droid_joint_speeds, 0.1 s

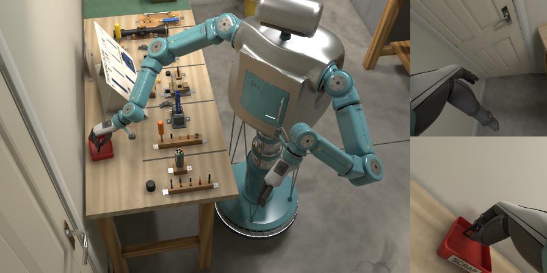R joints 51 51 -72 71 5 -53 96, 582 -490 875, 24 -21 -95, 72 -62 32, 2, tips 15 36 124, 24 53 126, 6 54 125. L joints 52 49 -30 127 50 -103 47, 456 258 1133, 0 0 -100, -100 0 0, 96, tips 15 12 123, 21 -106 124, 4 -106 125. Torso joints 389. Base. Camera 1198 557 2375, -49 -38 -78, -63 77 2

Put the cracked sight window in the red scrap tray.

[-0.04, -0.09, 0.00, -0.15, -0.07, 0.08, 0.05, 1.00, 0.000, 0.000, 0.000, 0.000, 0.000, 0.000, 0.000, 0.000, 0.000, 0.00, 0.00, 0.00, 0.00, 0.00, 0.00, 0.00, 0.00, 0.000, 0.000, 0.000, 0.000, 0.000, 0.000, 0.000, 0.000, 0.000, 0.000, 0.000, 0.000, 0.00]
